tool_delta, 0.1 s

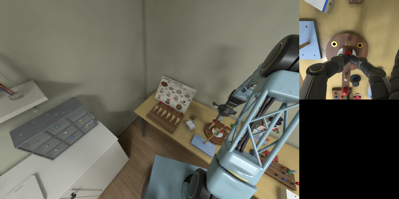R 604 762 475, 2 100 1, 65 -2 76, 0, tips 0 -12 175, 30 115 165, 0 8 178, -30 116 163. Base. Camera 1759, 0 73 68, 100 0 0

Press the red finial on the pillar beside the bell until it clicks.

R500500493t500505499i500504497m500491497r500500500 B500500500
